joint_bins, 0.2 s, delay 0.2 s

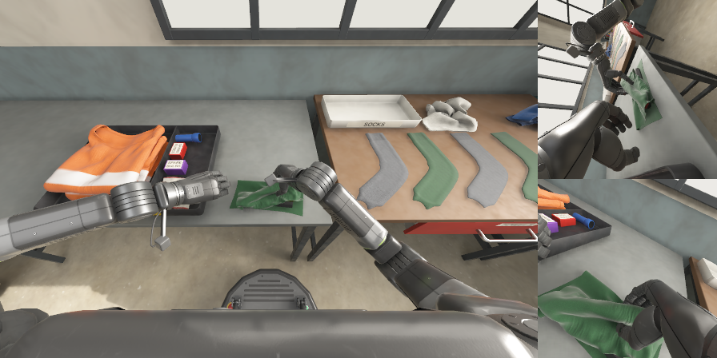R joints 27 21 -42 120 18 -83 48, 421 -28 36, -2 26 -97, 99 16 2, 25, tips 16 27 123, 22 68 126, 3 66 125, -14 70 122, -28 73 110. L joints 50 73 -74 136 36 -31 -9, 382 169 80, 58 0 -81, -17 98 -12, 35, tips 15 -22 124, 21 -72 125, 4 -72 125, -12 -72 122, -28 -74 109. Torso joints 281. Base. Head 0 52. Camera 89 1 561, 58 0 -82, 0 -100 0

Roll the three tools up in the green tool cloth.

132 125 123 128 122 120 127 127 128 127 128 128 128 128 128 128 128 128 128 128 128 128 128 128 128 128 128 128 128 128 93 128 128 128 128 128 128 128 128 128 128 128 128 128 128 128 128 128 128 128 128 128
